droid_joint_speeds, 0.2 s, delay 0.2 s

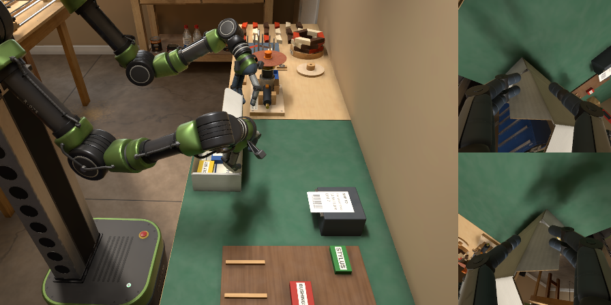R joints 10 25 91 54 -86 140, 650 -173 173, 4 40 -91, -67 -67 -32, 45, tips 0 -31 145, 12 30 147, -12 31 146. L joints 4 25 92 51 -82 144, 652 116 173, 4 -41 -91, 67 -67 33, 45, tips 0 32 145, 12 -30 146, -12 -31 146. Torso joints 677. Base. Camera 673 -935 813, -6 77 -64, 100 6 -3

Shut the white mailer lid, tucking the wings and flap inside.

[-0.09, -0.11, 0.17, -0.06, 0.01, 0.12, 0.64, 0.000, 0.000, 0.000, 0.000, 0.000, 0.000, 0.000, 0.000, 0.000, -0.10, -0.10, 0.14, -0.06, 0.04, 0.11, 0.64, 0.000, 0.000, 0.000, 0.000, 0.000, 0.000, 0.000, 0.000, 0.000, 0.000, 0.000, 0.000, 0.00]
